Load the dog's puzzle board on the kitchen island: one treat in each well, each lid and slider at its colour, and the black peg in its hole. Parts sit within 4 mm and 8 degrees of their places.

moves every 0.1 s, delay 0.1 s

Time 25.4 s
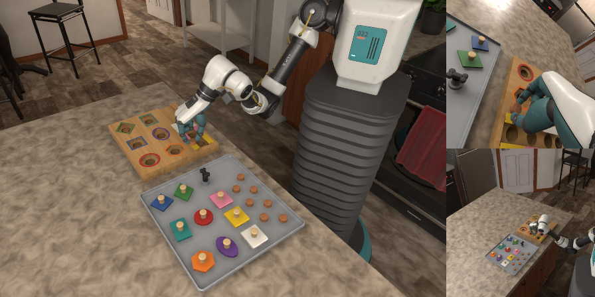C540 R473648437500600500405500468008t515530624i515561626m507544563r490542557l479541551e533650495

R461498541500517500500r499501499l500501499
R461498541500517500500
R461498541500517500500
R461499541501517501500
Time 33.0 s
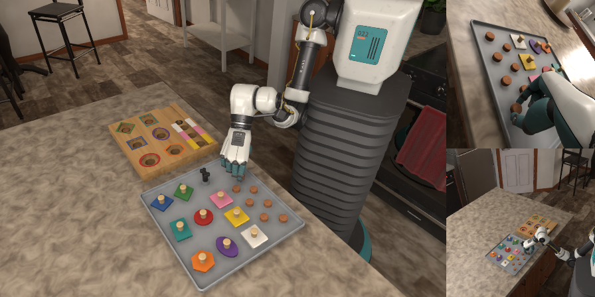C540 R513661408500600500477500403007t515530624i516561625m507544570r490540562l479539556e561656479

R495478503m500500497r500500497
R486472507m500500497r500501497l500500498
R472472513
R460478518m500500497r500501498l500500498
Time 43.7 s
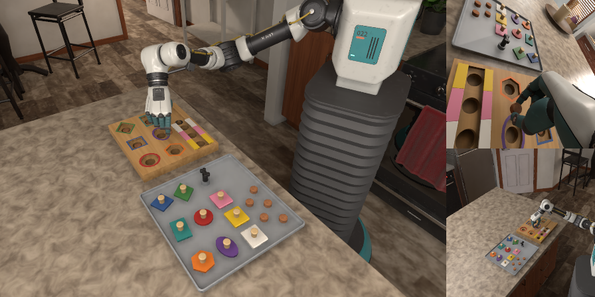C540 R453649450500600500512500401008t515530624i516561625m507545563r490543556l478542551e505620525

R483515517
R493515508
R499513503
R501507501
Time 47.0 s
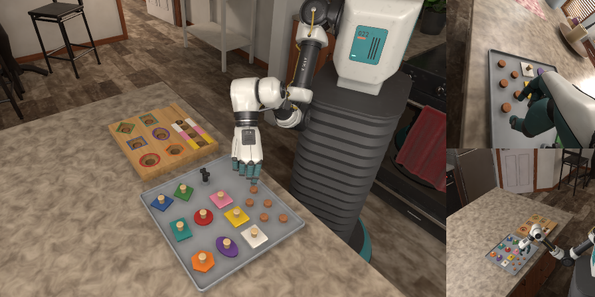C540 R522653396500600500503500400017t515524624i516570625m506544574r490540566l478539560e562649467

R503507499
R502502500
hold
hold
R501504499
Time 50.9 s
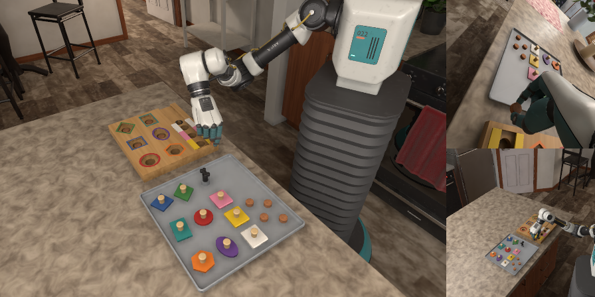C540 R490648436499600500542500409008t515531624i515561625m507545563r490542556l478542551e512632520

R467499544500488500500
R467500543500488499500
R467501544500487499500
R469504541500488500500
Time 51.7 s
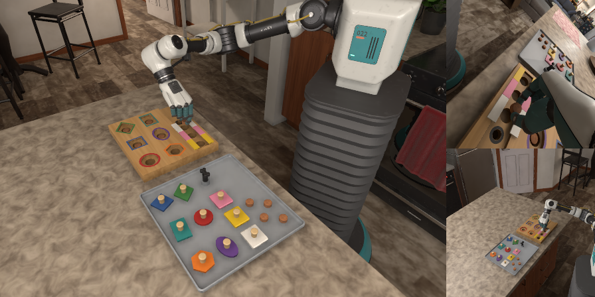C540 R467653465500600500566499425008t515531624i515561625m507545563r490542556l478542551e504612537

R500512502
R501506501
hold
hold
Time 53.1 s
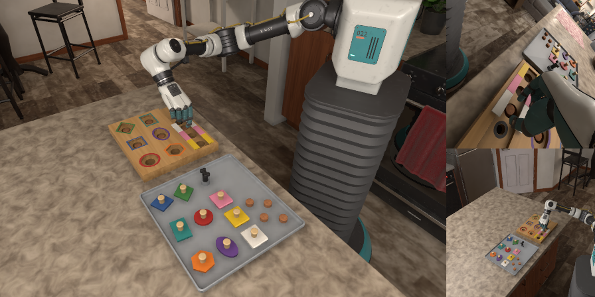C540 R468652464500600500565500424018t515524624i515570626m507544569r490540560l478540554e504613536

R527487459500511500500m500500502r500500502
R531493453500512500500m500501502r500500502
R531495452499512500500r500500502
R530497453499510500500r500500502
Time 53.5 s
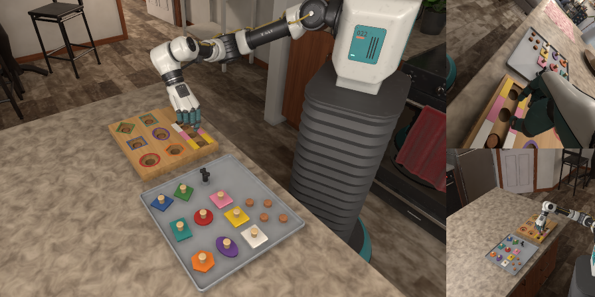C540 R479648446500600500552500415018t515524624i515570626m507543573r490540564l479539559e507623527

R530498453500509500500r500500502
R531499452500507500500
R532498452500506500500
R532498453
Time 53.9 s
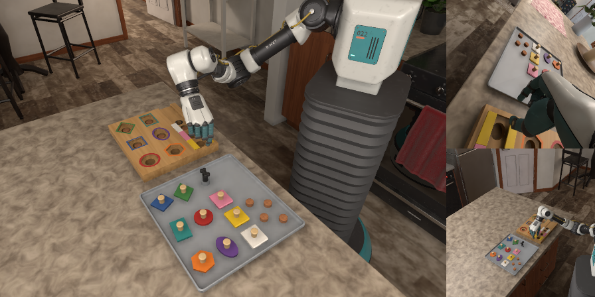C540 R491648427500600500543500410018t515524624i515570626m507544574r490540565l479539559e516637506

R531498454
R531499454
R531499453500498501500
R530500454500496501500
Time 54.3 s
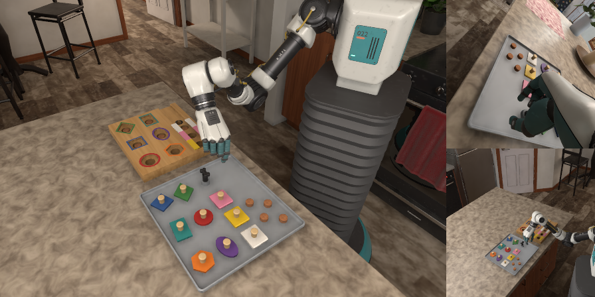C540 R501648411500600500542500409018t515524624i515570626m507544574r490540565l479539559e530643481

R531501453500495501500
R530503456500494500500
R528505459500494500500
R522507467499494501500
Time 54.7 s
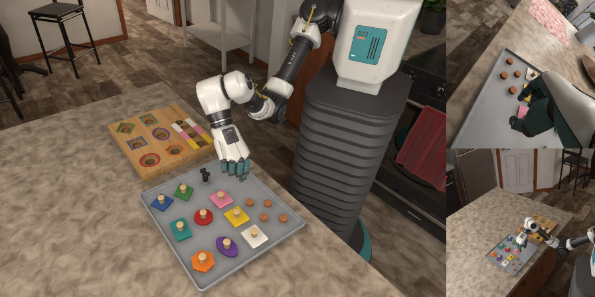C540 R514649392500600501549500413018t515524624i515570626m507544574r490540565l479539559e543639463

R517509476499496501500
R510510487
R505510494500499500500
R502506499
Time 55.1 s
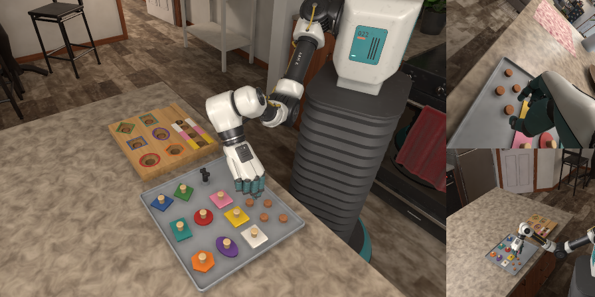C540 R518653385500600500552500415018t515524624i515570626m507544574r490540565l479539559e548638459

hold
hold
hold
R502504500
R501510499
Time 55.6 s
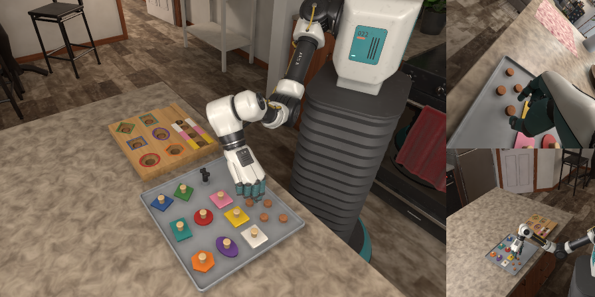C540 R518655385500600500553500415018t515524624i515570626m507544574r490540565l479539559e549638459

R501514499
R501512500
R501509500
R501506500
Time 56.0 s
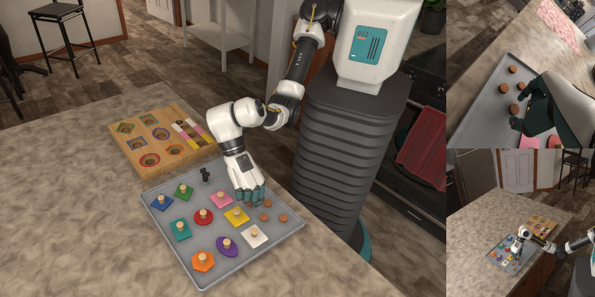C540 R518660384500600500553500415018t515524624i515570626m507544574r490540565l479539559e549640460

hold
hold
hold
Rt500505500i500494500
hold
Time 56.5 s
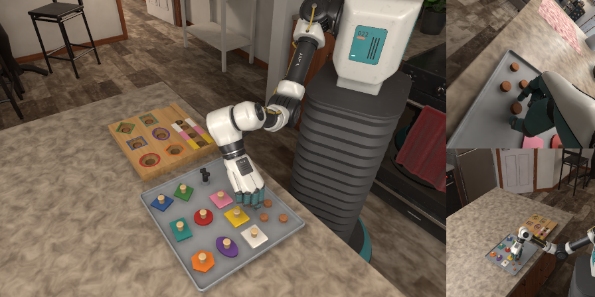C540 R518661384500600500553500415018t515524624i515570626m507544574r490540565l479539559e549640460

Ri500494500
Rt500504500i500493500
Rt500504500i500494500
Rt500501500
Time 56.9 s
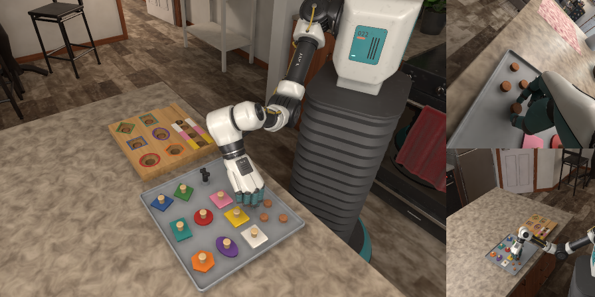C540 R518661384500600500553500415009t515529624i515563626m507544574r490540565l479539559e549640460

Rt500504499i501495498
Rt501508498i502491497m500500497r500501498l500501498
R502498501t501512497i502489496r500500497l501500497
R502492501m500500497l501500497
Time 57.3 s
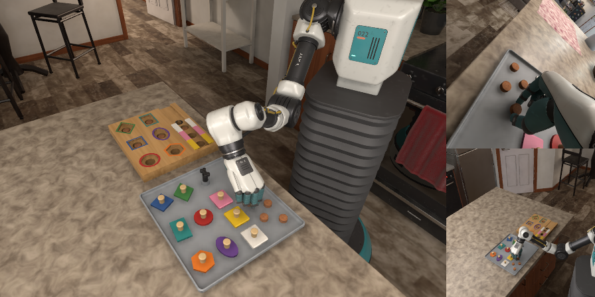C540 R518661384500600500553500415008t515529624i516561626m507544573r490540564l479539558e549640460

R501485502t501513496i501488496m500500497r500500497l501500497
R497476507500502500500m500500497r500500497
R491472516500503500500m500500497l500500498
R483472529500505500500t501512497m500500497r500500497l500500498
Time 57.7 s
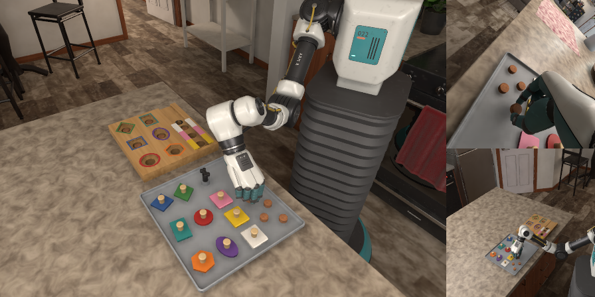C540 R517656386500600500552500414008t515530624i515560626m507544569r490540561l479539555e547639461

R476478541500507500500
R472486548500507500500m500500497r500501497l500501498
R471491550500506500500
R471495550500504500500m500500497
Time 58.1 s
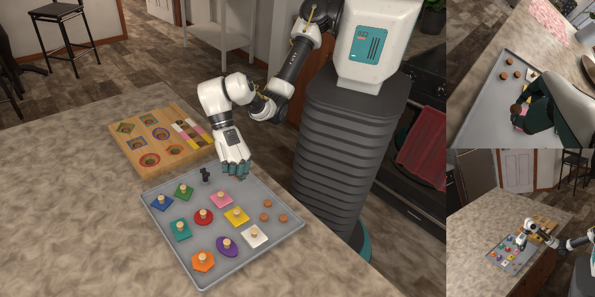C540 R506648404499600500544500410008t515529624i515560625m507544565r490540557l479540552e535643475

R472497549r499501499l500501499
R471498550500499499500
R471498550500497499500
R471499550500494500500t502512497m500501499r500502499l500501499
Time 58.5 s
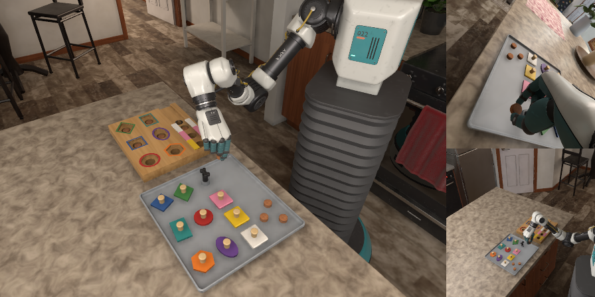C540 R494648423500600500544500410008t515529624i515560625m507544563r490541557l478541552e519640500

R471500550500491500500
R471501549500488500500
R471502548500487500500
R473505546500486500500
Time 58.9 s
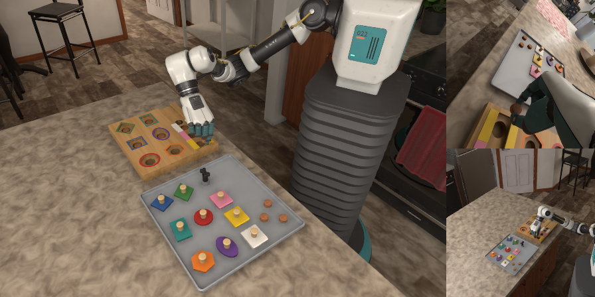C540 R482649442500600499556500417008t515529624i515560625m507545563r490543556l478542551e508627523

R477508540500487500500
R485513527500491500500
R492516515501495500500
R498514506
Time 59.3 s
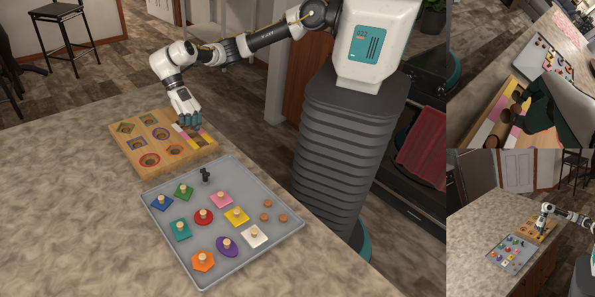C540 R475653454500600499566499425008t515529624i515560625m507545563r490543556l478542551e506621530

R500510502
hold
hold
hold
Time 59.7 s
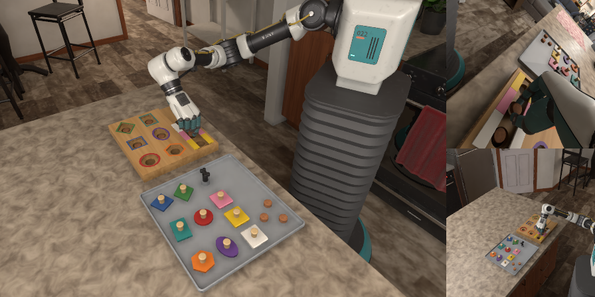C540 R474657455500600500567500425008t515529624i515560625m507545563r490543556l478542551e506622530

R502499499t501510498i502491498
R503500498t500503499i500497499
Rt500499500i500501500
R502498499t500496500i499503500
R501492500t500495500i499505500
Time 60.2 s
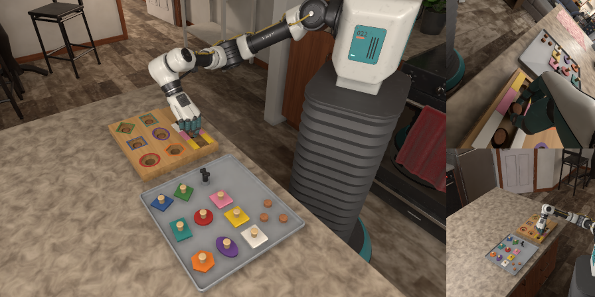C540 R474657454500600500567500425011t515527624i515562626m507545563r490543556l478542551e507622529

R502486499t500493500i500509500m500499505r500498504l500498504
R506480490500503500500t500498500i500507500m500499504r500499504l500499503
R512479479500507500500i500504500m499499508r500498507l501498506
R519482464500511500500m499500506l501500503
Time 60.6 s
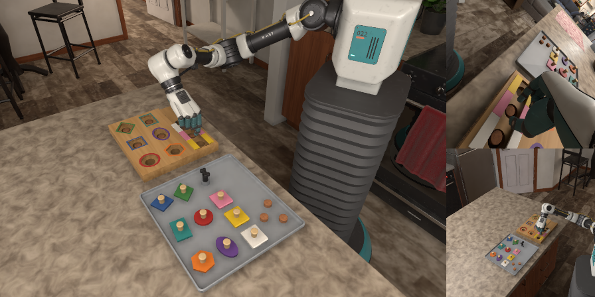C540 R476651451500600500564500423019t515523624i515570626m507544567r490541560l478540554e506622527

R525487454500514500500m500500503r500500504l500500503
R528493448500515500500m500500502r500500502l500500502
R529495448500514500500m500500502r500500502
R531497449499512500500
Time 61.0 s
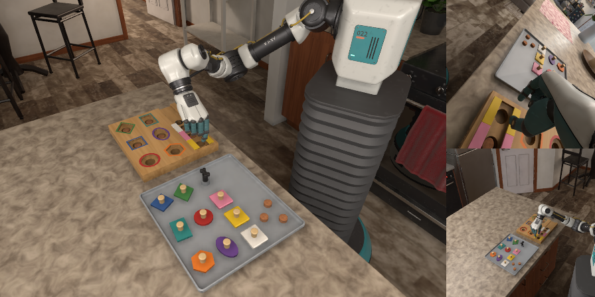C540 R486648432500600500548500412018t515524624i515570626m506544572r490541564l478540558e513634510

R533497451499510501500m500500502r500500502l501500501
R536498452500508501500m500500502
R537498454500506501500
R539499455l500499501
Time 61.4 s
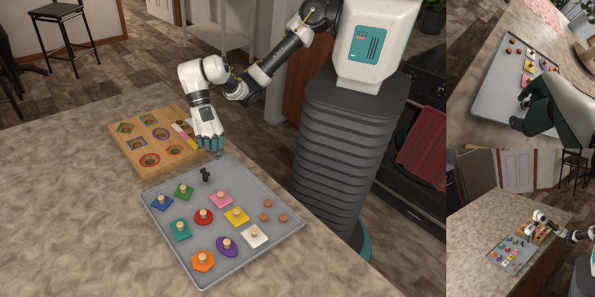C540 R498648415500600500538500408018t515524624i515570626m506543574r490541566l479540559e527643487

R541499457
R543499458500498500500
R543500460500496500500
R543503462500495500500
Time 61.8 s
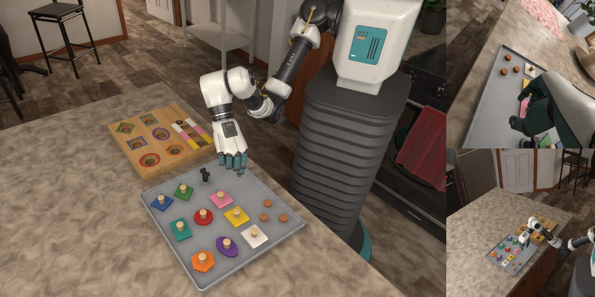C540 R513648398500600500538500407018t515524624i515570626m506544574r490541566l479539560e546644467

R541505466500495501500
R534508473500496501500
R525509480500496500500
R515511489
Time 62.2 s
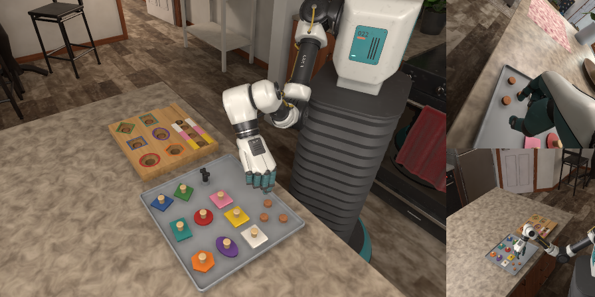C540 R528651386500600500544500410018t515524624i515570626m506544574r490541566l479539560e559642458

R507510495
R503507499
hold
hold
